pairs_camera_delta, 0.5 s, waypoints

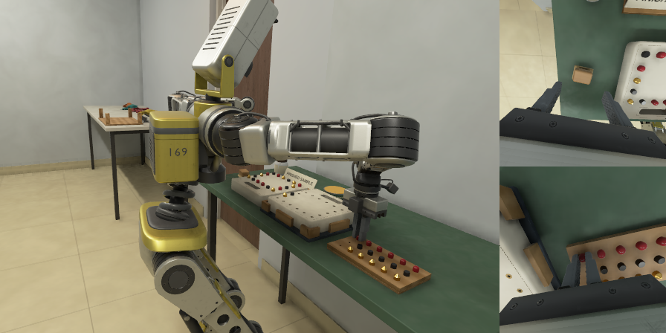R 304 190 904, -5 96 27, 52 25 -82, 11. L -20 -65 1438, -5 96 27, 35 27 -90, 76. Base. Camera 429, 5 -96 -27

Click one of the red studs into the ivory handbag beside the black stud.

R: position x=+0 y=-49 z=-7 grip=-11 | L: position x=+0 y=+0 z=+0 rotation rx=-0.1 ry=+0.0 rz=+0.0 | base forward=+0 left=+0 turn_left=+0.0
